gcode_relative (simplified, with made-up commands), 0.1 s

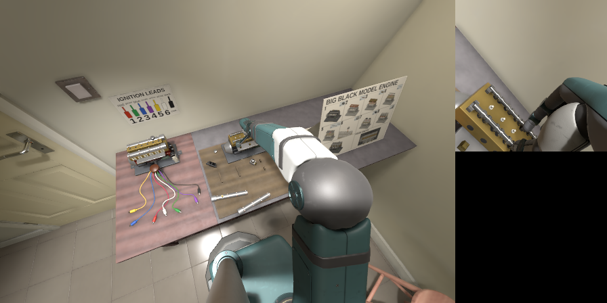R 209 652 1069, 19 8 -98, 1 100 8, 6, tips 15 32 125, 16 62 126, 7 44 74. Base. Head 71 60. Camera -38 236 1709, 17 47 -87, 94 -33 0

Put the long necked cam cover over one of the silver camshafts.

G91 G1 X-0.2 Y0.4 Z2.9 A0.0 B0.0 C0.0 S5.2
